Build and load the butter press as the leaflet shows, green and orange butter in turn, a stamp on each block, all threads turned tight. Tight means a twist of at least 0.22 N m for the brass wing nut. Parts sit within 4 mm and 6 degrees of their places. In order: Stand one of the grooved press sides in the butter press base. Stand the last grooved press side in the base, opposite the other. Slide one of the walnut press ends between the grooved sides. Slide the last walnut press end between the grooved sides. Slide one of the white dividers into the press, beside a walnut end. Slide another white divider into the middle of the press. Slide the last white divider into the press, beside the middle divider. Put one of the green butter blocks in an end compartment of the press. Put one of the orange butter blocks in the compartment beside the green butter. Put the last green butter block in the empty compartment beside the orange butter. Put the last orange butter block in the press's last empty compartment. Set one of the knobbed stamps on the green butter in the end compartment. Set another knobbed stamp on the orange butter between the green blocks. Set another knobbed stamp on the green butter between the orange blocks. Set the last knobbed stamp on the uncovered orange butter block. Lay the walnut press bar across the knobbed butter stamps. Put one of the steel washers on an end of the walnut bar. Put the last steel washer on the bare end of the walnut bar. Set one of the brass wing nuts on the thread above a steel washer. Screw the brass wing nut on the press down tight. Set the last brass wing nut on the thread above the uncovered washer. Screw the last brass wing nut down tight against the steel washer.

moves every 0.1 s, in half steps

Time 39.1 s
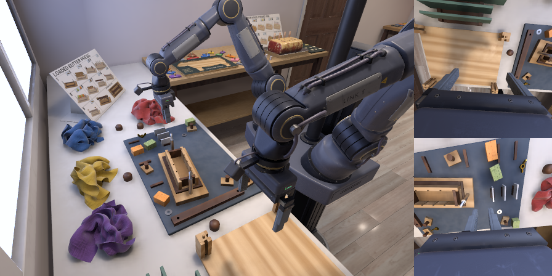C535 R463632471506600503454500589023e521532496 L532609342500600500453500588110e603526367

R478574557497496505500
R485596538498496508500
R493594521498496508500
R498572510497498505500
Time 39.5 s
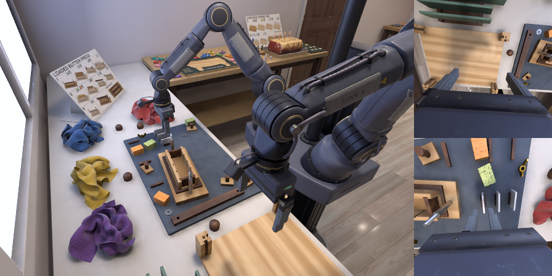C535 R460652479502600501452500588023e514539497 L532609342500600500453500588110e603526367

R501546502497498503500
R502524500
hold
hold
hold
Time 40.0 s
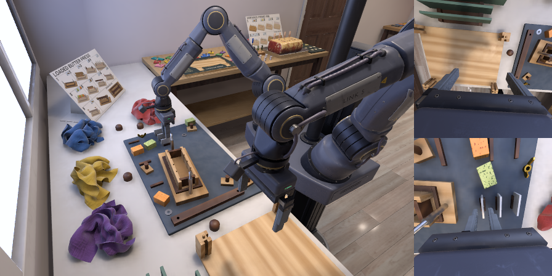C535 R460657479501600500451500587023e511541497 L532609342500600500453500588110e603526367

hold
R502512499500502502500
R502528499
R502530500
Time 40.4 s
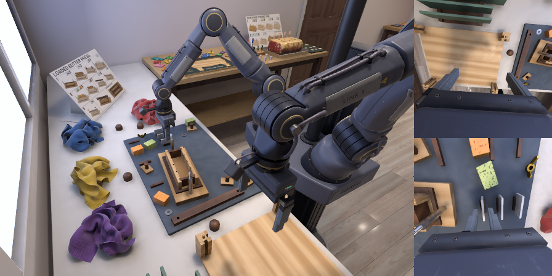C535 R460661479500600500452500588023e509543496 L532609342500600500453500588110e603526367

R502524500
R502512500
R502504500
hold
R502498500500500500477
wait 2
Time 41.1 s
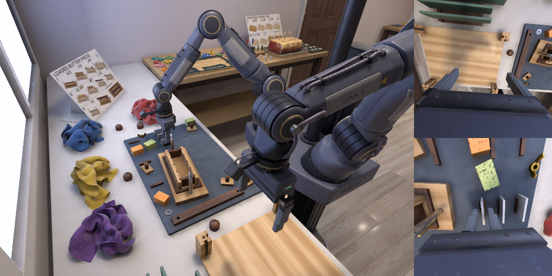C535 R460663479500600500452500588023e507544496 L532609342500600500453500588110e603526367

hold
hold
hold
hold
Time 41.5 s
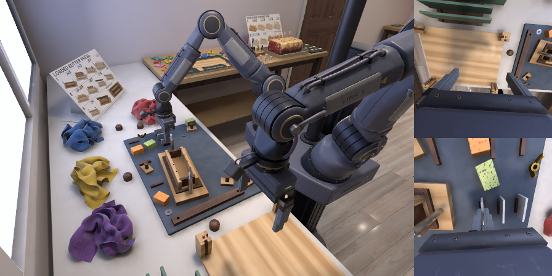C535 R460663479500600500452500588004e507544496 L532609342500600500453500588110e603526367

hold
R502496500
R502480500
R502458499
R503430495498502500500
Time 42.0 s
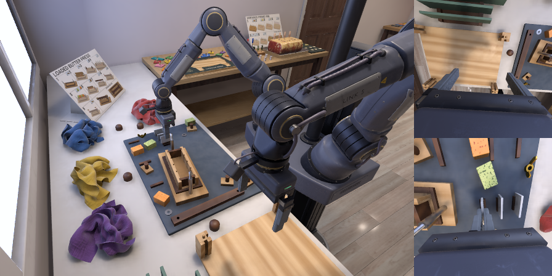C535 R460657478500600500452500588004e510542496 L532609342500600500453500588110e603526367

R507408489495504497500
R511400480493506496500
R516406467493506496500
R523418448493506496500
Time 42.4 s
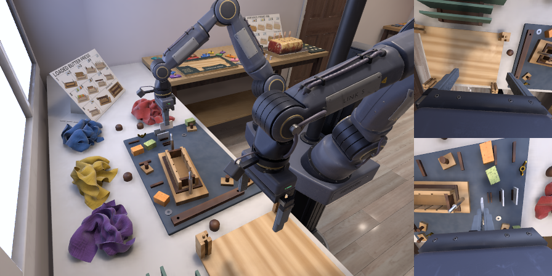C535 R462636472502600494456506590004e520534500 L532609342500600500453500588110e603526367

R529432429493506496500
R536458416493504496500
R539480406493504496500
R542502403491506496500
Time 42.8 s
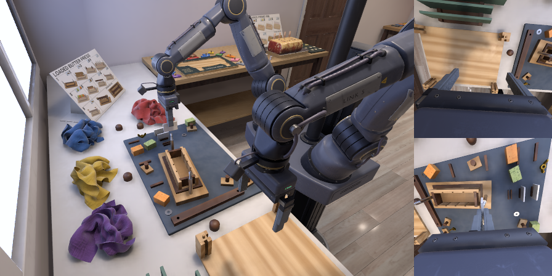C535 R470629453505599489460512591004e525530497 L532609342500600500453500588110e603526367

R540524409491506496500
R531550429493506496500
R523568448493504496500
R513564470492504498500
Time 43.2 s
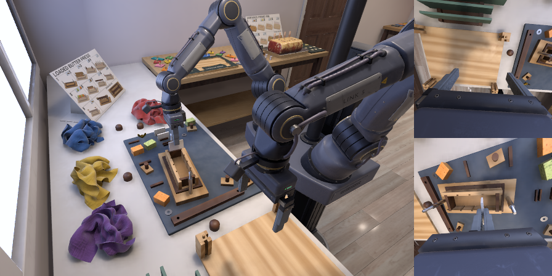C535 R476641439507598483464518591004e519534489 L532609342500600500453500588110e603526367

R506544491
R504522499
R502506500
hold
hold
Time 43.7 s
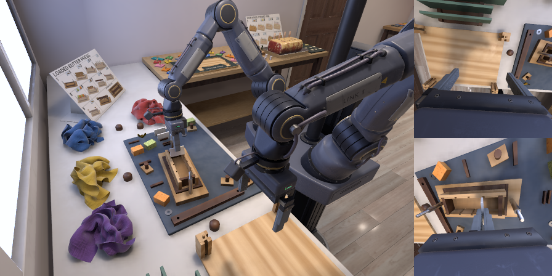C535 R476645438507598482464519591004e517536488 L532609342500600500453500588110e603526367

hold
R501502502
R501508502
R501508502
R502506500
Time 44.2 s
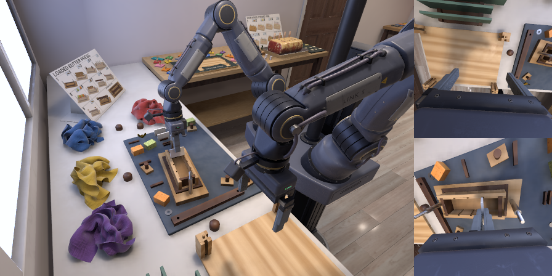C535 R476646438507598482464519591004e516536488 L532609342500600500453500588110e603526367

R501502502
R501500506
R501500504506500501500
R504502499515500506500
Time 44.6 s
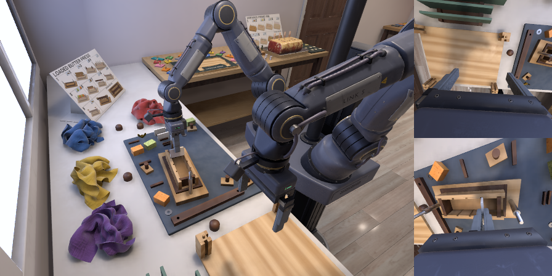C535 R476647439507598483464518592004e516536487 L532609342500600500453500588110e603526367

R505504495520500509500
R503504497519500509500
R501502496517502506500
R502504499513500505500
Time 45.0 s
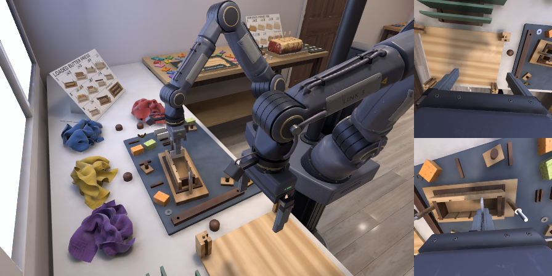C535 R477648438501600497464503593004e518536478 L532609342500600500453500588110e603526367

R502508500
R502510500
R502510500
R502510500
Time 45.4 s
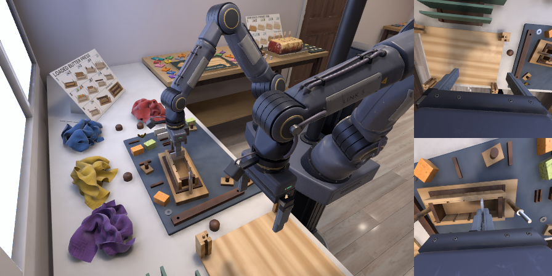C535 R477650438500600500464500593004e518537476 L532609342500600500453500588110e603526367

R502510500
R501510502
R501510502
R502510500
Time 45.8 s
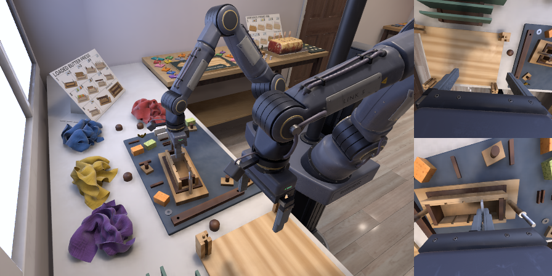C535 R477653438500600500464500593004e516538475 L532609342500600500453500588110e603526367

R502510500
R502510500
R501510502
R501506502
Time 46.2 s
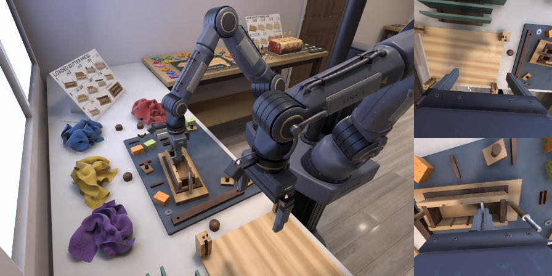C535 R477655438500600500464500593004e515539474 L532609342500600500453500588110e603526367

hold
hold
R502500500500500500510
R502500500500500500509
hold
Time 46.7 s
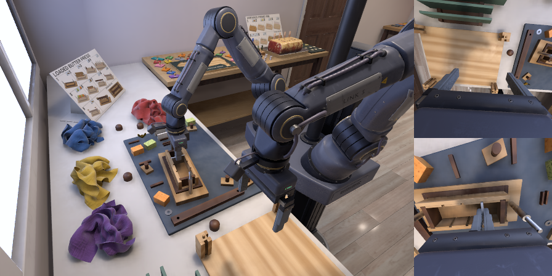C535 R477656438500600500464500593010e515539474 L532609342500600500453500588110e603526367

hold
R500494500
R500476502
R501452502500500500510
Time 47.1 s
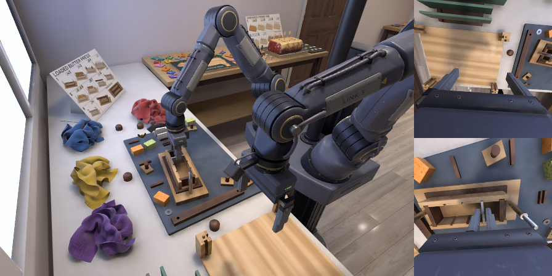C535 R477652438500600500464500593013e516538475 L532609342500600500453500588110e603526367

R498428508500498500500
R494412517500496500500
R485414538500496500500
R476430560500496500500
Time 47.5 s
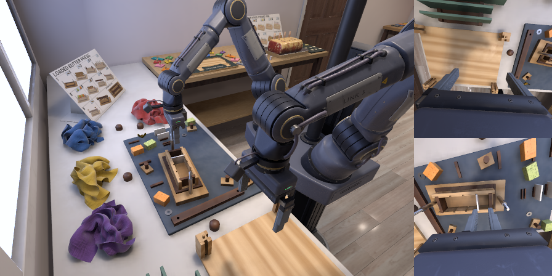C535 R474635443500600500461500592023e523532483 L532609342500600500453500588110e603526367

R467460579500494500500
R462486590500494500500
R462506592500496500500
R462516592500496500500
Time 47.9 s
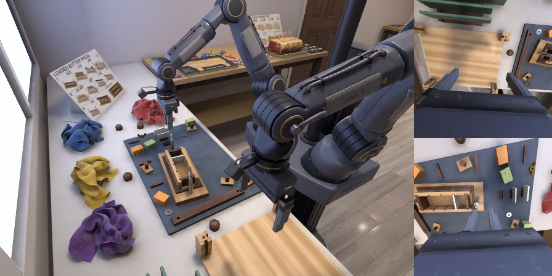C535 R466633463500600500458500591023e524531493 L532609342500600500453500588110e603526367

R462522592500494500500
R463528588500494500500
R466540584500496500500
R470554573500496500500
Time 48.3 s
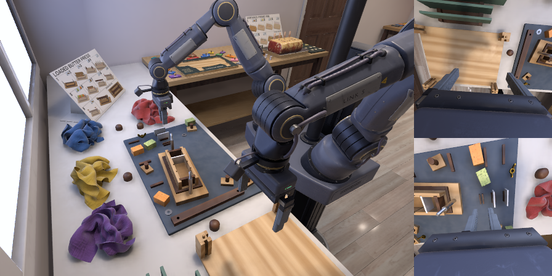C535 R457641481500600499454501589023e519534498 L532609342500600500453500588110e603526367

R477568554502496500500
R484576539501496502500
R493560519500496502500
R501540506
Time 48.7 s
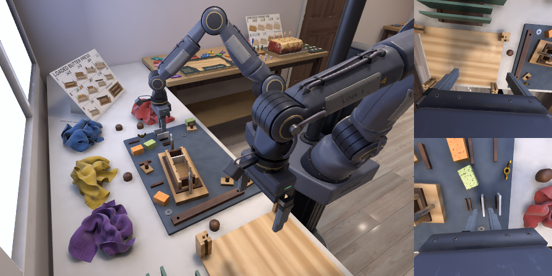C535 R454655488500600500452500587023e511542500 L532609342500600500453500588110e603526367

R501516502
R502504500
hold
hold
hold
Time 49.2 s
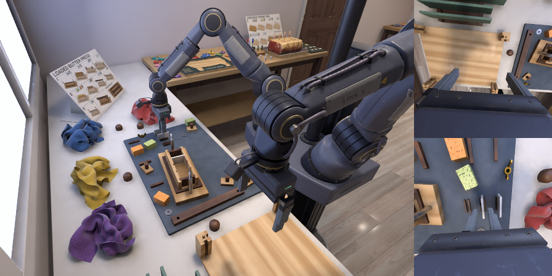C535 R454657489500600500452500588023e509543500 L532609342500600500453500588110e603526367

R502512500
R502526500
R502530500
R502524500
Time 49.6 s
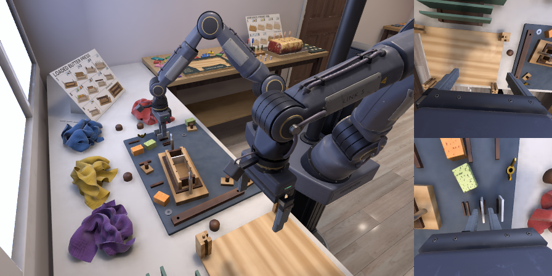C535 R454662489500600500452500587023e507545499 L532609342500600500453500588110e603526367

R502514500
hold
R502498500
R502496500500500500477
hold
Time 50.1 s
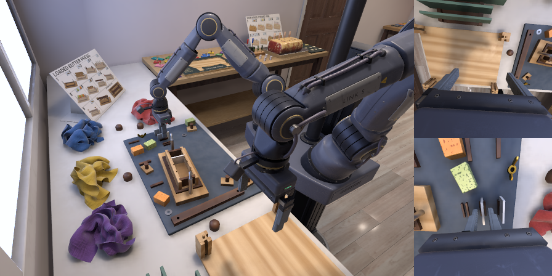C535 R454663489500600500452500588023e506546499 L532609342500600500453500588110e603526367

hold
hold
hold
hold
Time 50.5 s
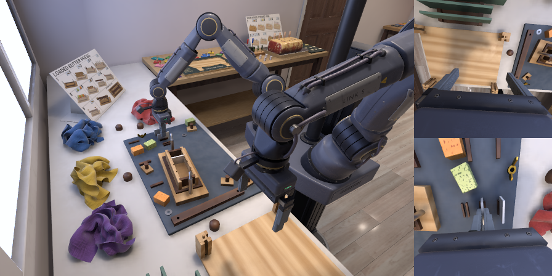C535 R454663489500600500452500587004e506546499 L532609342500600500453500588110e603526367

R502496500
R502480500
R502458499
R505432495498500500500
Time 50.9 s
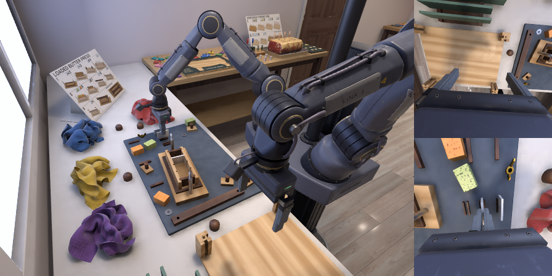C535 R454659488500600500452500588004e508544499 L532609342500600500453500588110e603526367

R506412491497502497500
R511404480495504497500
R516404467495506497500
R525420448495504497500
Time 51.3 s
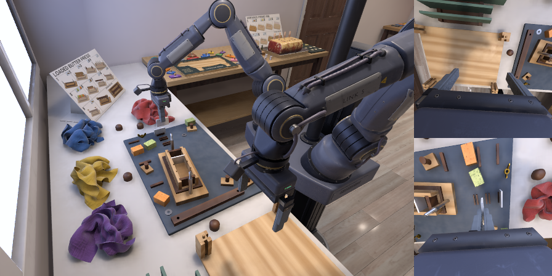C535 R456639484502600496454504589004e518535501 L532609342500600500453500588110e603526367

R530434433495504497500
R536456418495504497500
R542474409495504497500
R543486405493504496500
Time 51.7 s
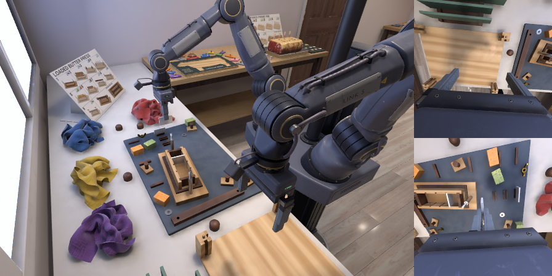C535 R464629467504600492457509590004e524531498 L532609342500600500453500588110e603526367

R543492407493504496500
R543498405495504497500
R541500407494504499500
R542512409492504498500
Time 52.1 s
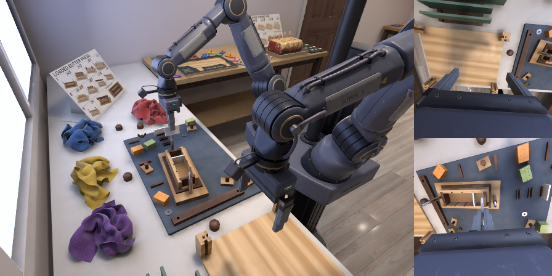C535 R472628446506599488460513591004e524530492 L532609342500600500453500588110e603526367

R541528415492506498500
R531552431495504497500
R522566450495504497500
R513562472494504499500
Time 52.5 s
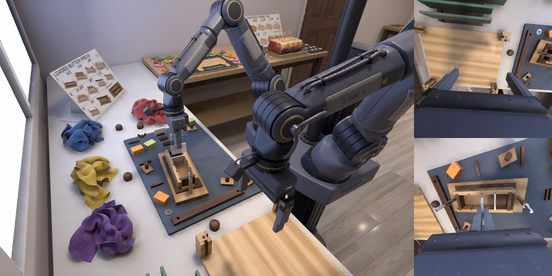C535 R479639430507598483464518591004e520534484 L532609342500600500453500588110e603526367

R506544491
R504522501
hold
hold
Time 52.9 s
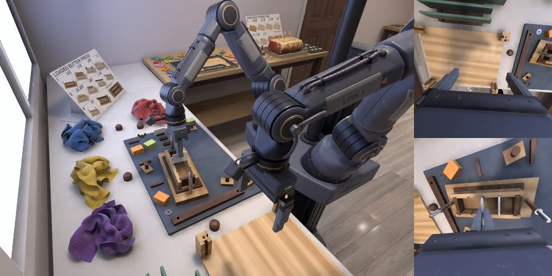C535 R480645429507598482464520591004e517536482 L532609342500600500453500588110e603526367

hold
R500500500
R500504500498500500500
R502508500
R501508502
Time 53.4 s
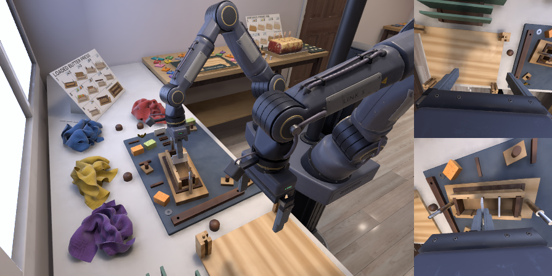C535 R480646429507598481464520591004e516536482 L532609342500600500453500588110e603526367

R501506502
R499504504
R501502504502500500500
R501500502507500504500
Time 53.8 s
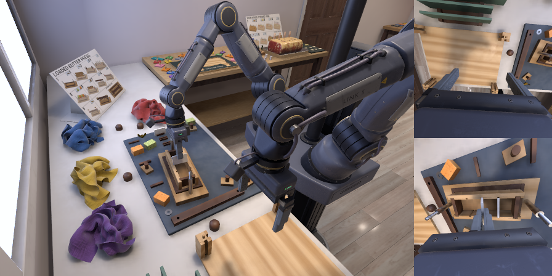C535 R480647429507598482465519592004e516537482 L532609342500600500453500588110e603526367

R502500499515500506500
R503502497520500509500
R503502497520500509500
R503504497519500509500
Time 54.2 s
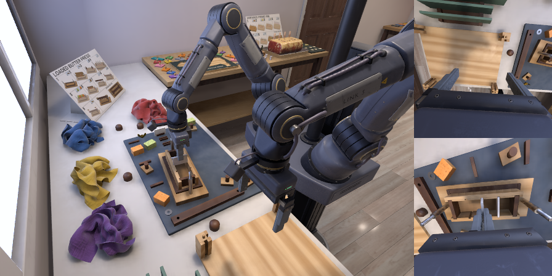C535 R480648428501600496464504593004e519536474 L532609342500600500453500588110e603526367

R502506499511500505500
R502508499
R501510502
R501510502
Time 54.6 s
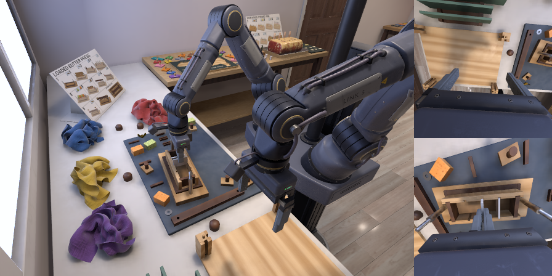C535 R480650428500600500464500593004e519537470 L532609342500600500453500588110e603526367

R501510502
R502510500
R502510500
R501510502
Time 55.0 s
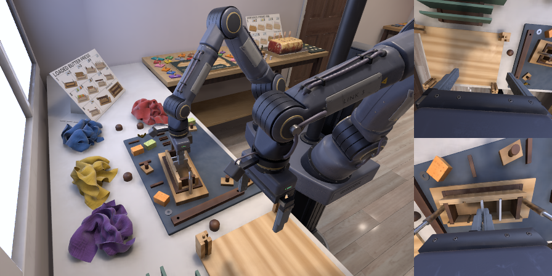C535 R480653428500600500464500593004e518538469 L532609342500600500453500588110e603526367

R501510502
R500510502
R500510500
R502510500
